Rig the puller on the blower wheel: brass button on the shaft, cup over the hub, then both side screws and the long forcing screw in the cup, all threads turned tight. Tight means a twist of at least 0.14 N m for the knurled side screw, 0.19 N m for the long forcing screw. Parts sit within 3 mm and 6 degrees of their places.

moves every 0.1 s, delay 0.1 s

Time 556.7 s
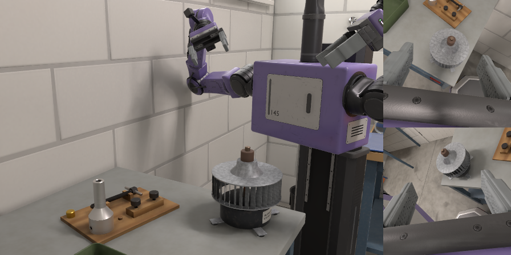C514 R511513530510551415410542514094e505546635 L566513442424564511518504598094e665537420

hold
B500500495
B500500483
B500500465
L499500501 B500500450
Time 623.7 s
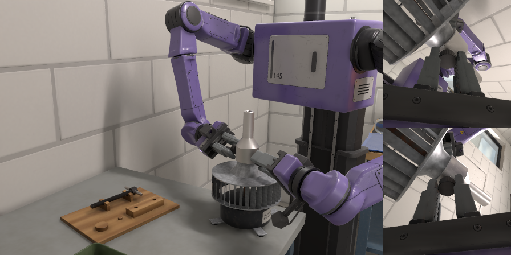C514 R525568464545500411561427531024e491487531 L535568444455500589449418474024e635533412

R500500499533500434500 L500500500467500566500
R500500500533500434500 L500499500467500565500
R500500500533500434500e511498489 L500499500467500565500
R500500500533500434500 L500499500467500566500
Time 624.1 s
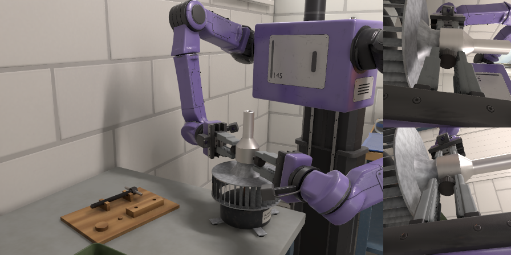C514 R525568464545500411491401495024e494485527 L535568445455500589521403511024e636537413

R500500499534500435500 L500500500467500566500
R499501499534500435500 L500501500467500566500
R500500499534500434500 L500500500466500566504
R500499500533501434505 L500500500466500566500e502513507
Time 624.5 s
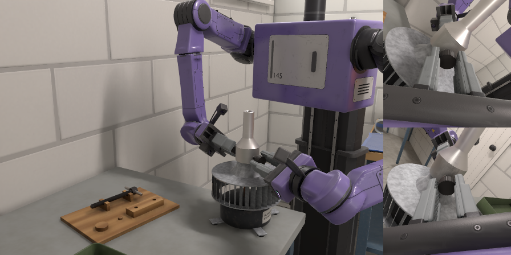C514 R525568464546501411428443462024e498484524 L535568444454500589579454541025e637539415

R500499500532501437500 L500500500468501563500
R500500500523500455500 L500500500477501545500
R499500499512500475500
L500500500496500509500
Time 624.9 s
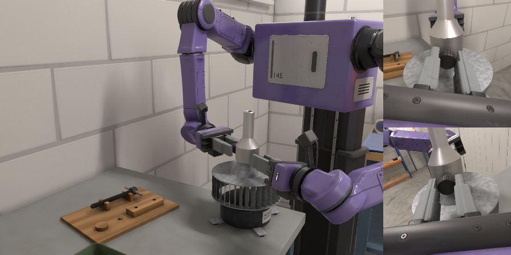C514 R525568464546501411412511454025e500484522 L535568444454501589586525544024e638543417

hold
hold
hold
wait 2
R499500500500501500490
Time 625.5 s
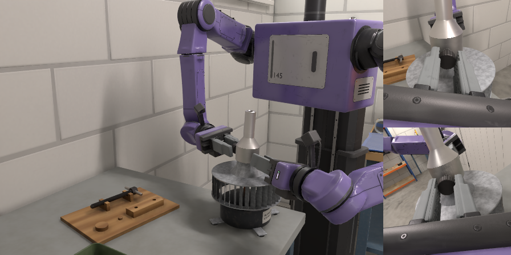C514 R525568464546500411412516454024e500484522 L535568444454500589585529544024e638543417

hold
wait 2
R500500500501500498500
R500500500504500492500
R500500500505500490500
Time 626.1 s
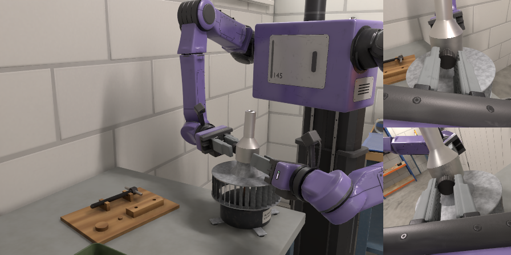C514 R525568464546500411412516455023e500484522 L535568444454500589585529544024e638543417

hold
hold
hold
R500500500501500499500
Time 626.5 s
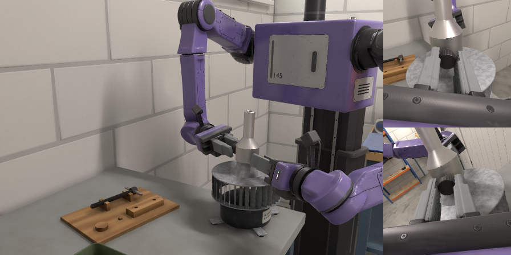C514 R525568464546500411414525456023e501484521 L535568444454500589585528544024e638543417

hold
hold
R500500500500500499519 L500499500499500501518
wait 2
R500500500
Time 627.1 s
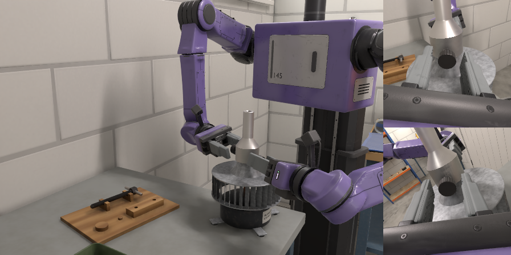C514 R525568464546500411414526456042e501484521 L535568444454501589585529544042e638543417

R499500502 L501500499
R494500511 L506500490
R487500520501501501500 L510498479500501499500
R474502523503507502497 L511484475498502495500
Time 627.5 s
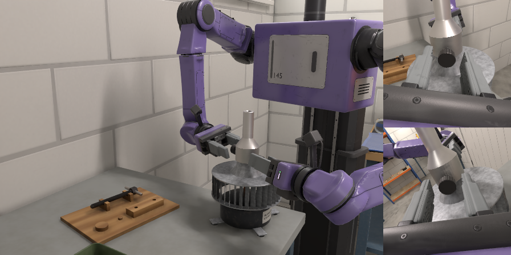C514 R524568465546500411414526456042e500484522 L536568443454501589585529544042e638543417

R462504520505515504500 L508467477494504490500
R453507511507523506500 L502448485491506484500
R449508504509527508496 L498436492488506480500
R450508499511530509500 L495431497487506478500
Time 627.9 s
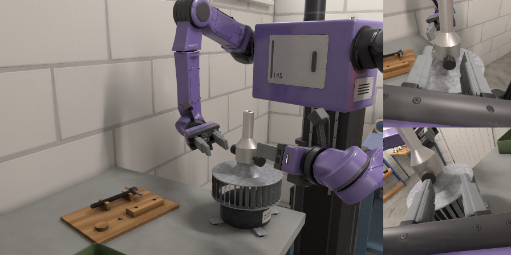C514 R511569471529508405407524473035e497482526 L538556436459512591590521538042e639536414

R453508498512530509500 L495433498487505479500
R457508499513531508500e510483501 L495443498489503482500
R461508500514530508497e504483508 L496457499492502486500
R464507501515530507500e501483511 L497474500495501492500
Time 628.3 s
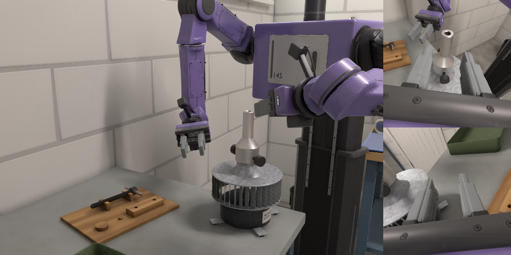C514 R496572471494522403402515510032e501477525 L537535435470534589595504531042e634525409

R467507502516530507500e500485512
R470506503517530506500e506486506 L500496500
R472506504517529506500
R472505505518529506500
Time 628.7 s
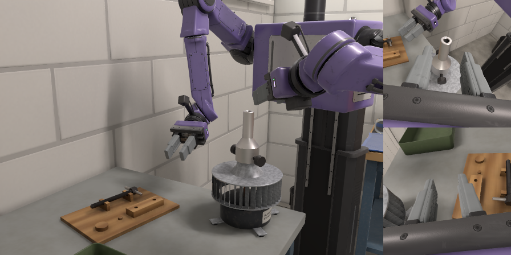C514 R484574471459537416410502545032e501472529 L536530435472538588595500530042e631523408

R472506506519529505497
R471506506520528502500
R470507507521527499500
R467508507522523493500
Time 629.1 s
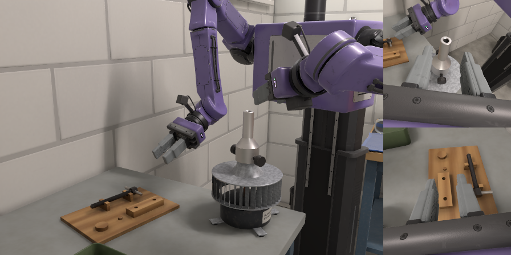C514 R474576473434549444430485569029e506469527 L536530435472538588595500530042e632523408

R465510506522519487500
R466511505520512479500e486496515
R469511503517506473500e479498521
R474510501512500470500e472502527
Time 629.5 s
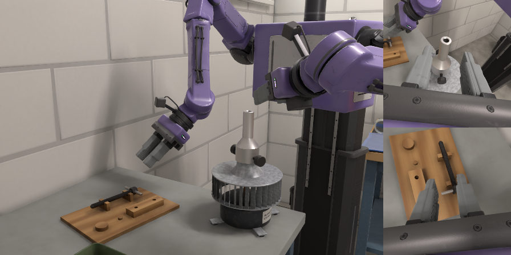C514 R463580475434571473441475577029e506468528 L536530435472538588595500530042e632523408

R478509499508496470500
R479510497506493470500
R479513497505492470500
R482519498504493475500
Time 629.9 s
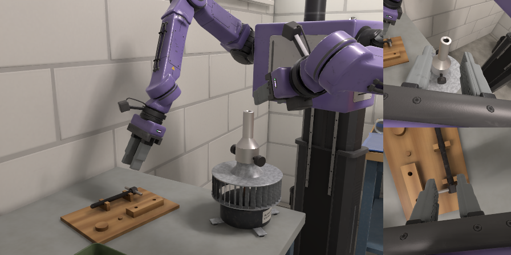C514 R455583474463591480432489573029e494471538 L536530435472538588595500530042e632523408

R486524498503495483500
R493521498
hold
R501505499500499500500
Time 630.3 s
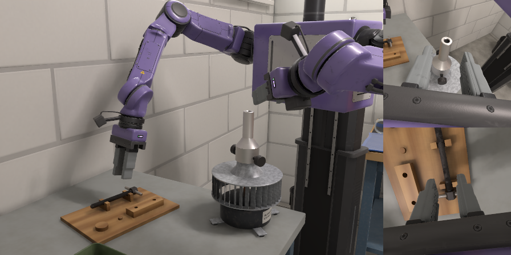C514 R450590473483597482428500569029e482485546 L536530435472538588595500530042e632523408

R501501500
hold
hold
R498509498
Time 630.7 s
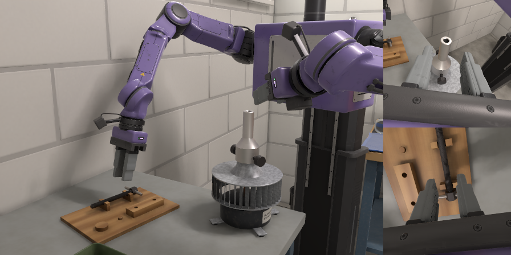C514 R450591473482597482427500569029e482486546 L536530435472538588595500530042e632523408

R497518496
R496525495
R495525495499501500500
R495523495
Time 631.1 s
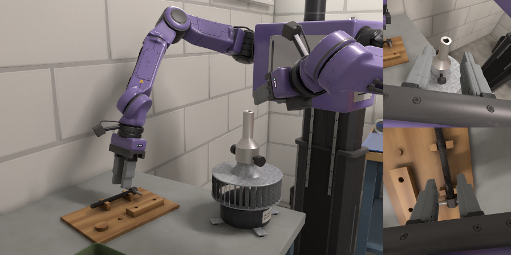C514 R449597472482597482427500569029e482490544 L536530435472538588595500530042e632523408

R496519496
R497515497
R498511498
hold
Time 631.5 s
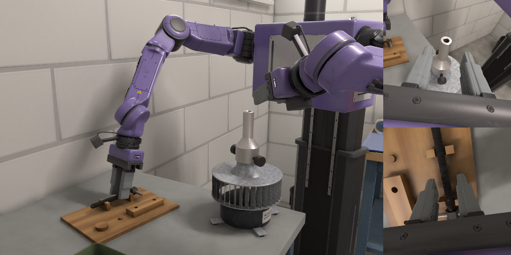C514 R448603470482597481428500569029e481496541 L536530435472538588595500530042e632523408

hold
hold
R500500500500500500471
hold
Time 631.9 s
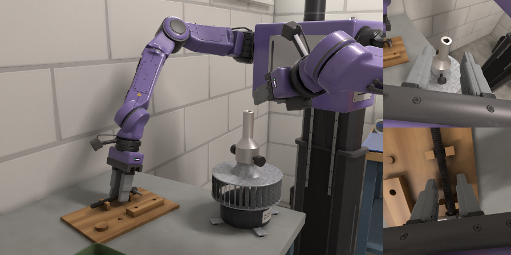C514 R448604470482597481428500569029e481498541 L536530435472538588595500530042e632523408

hold
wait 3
R500488500
R501474500500501499500
R508459497497506494500e500473513
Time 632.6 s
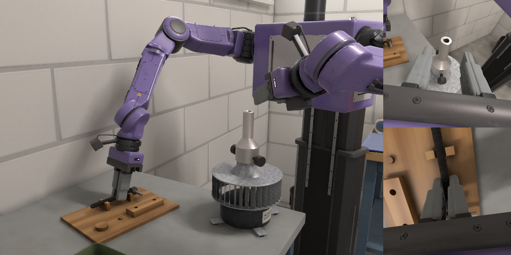C514 R448604470482597481428500569010e481497541 L536530435472538588595500530042e632523408

R520450495494513487500e498472518
R536444490491525475500e496475525
R550440485490534464500
R559438482491536457500
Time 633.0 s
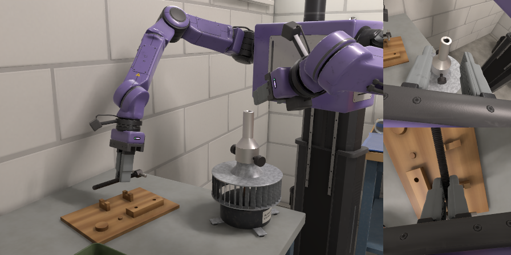C514 R453589469492597477439513578010e481488547 L536530435472538588595500530042e632523408

R562436480492533455500
R563435480493524456500
R563434480493516458500
R562433480492507460500
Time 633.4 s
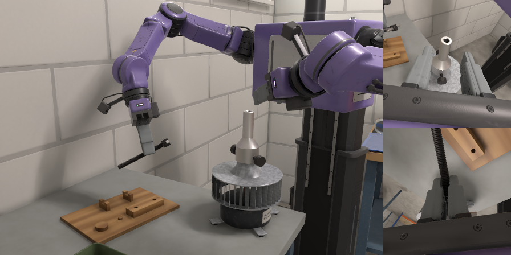C514 R473568462527589464486540590010e478485556 L536530435472538588595500530042e632523408

R562433481492501462500
R560435484497495464500e496516496
R557437487503490466500e499518482
R552442491509485468500e504517467
